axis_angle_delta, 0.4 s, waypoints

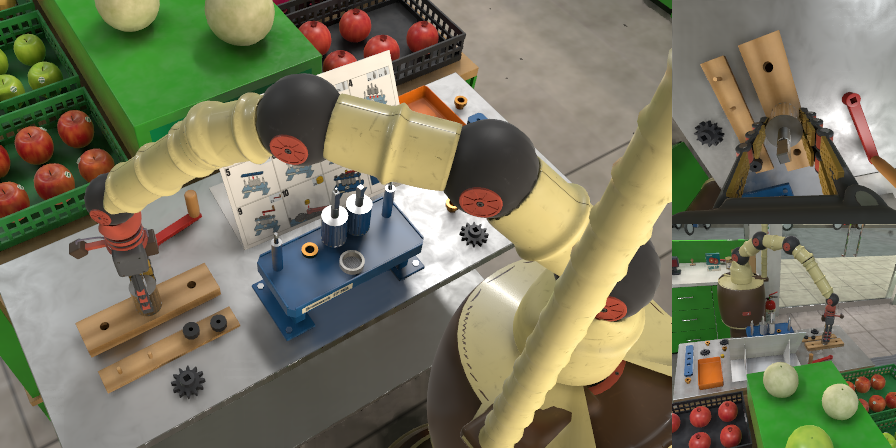R 591 470 77, 0 0 -100, 95 -30 0, 49. Base. Camera -171 591 1233, 48 -36 -80, -56 -83 3

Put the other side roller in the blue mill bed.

position: 0.2 -0.8 4.6; rotation: -0.70 0.68 -0.19 0.2; gripper: 3.9
base: 0.0 0.0 0.0
